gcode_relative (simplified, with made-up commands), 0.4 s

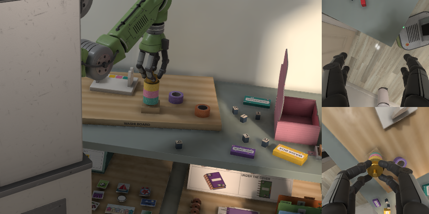R 206 -564 971, 0 0 -100, 32 -95 0, 13, tips 19 -15 145, 18 15 145, -18 14 145, -18 -16 145. L 527 -26 986, 5 -12 -99, -93 35 -9, 126, tips 18 74 147, 18 -74 147, -18 -74 147, -18 74 147. Base. Camera -1071 347 1707, 70 -53 -48, -57 -82 6

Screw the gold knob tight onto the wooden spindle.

T1 G91 G1 X-0.3 Y-0.6 Z-4.8 A-0.4 B-0.2 C-3.2 S0.0
T1 M100 (thumb) -0.4 -3.1 2.3
T1 M100 (index) 0.0 5.2 3.6
T1 M100 (middle) 0.0 3.8 3.5
T1 M100 (ring) 0.0 -4.1 3.7
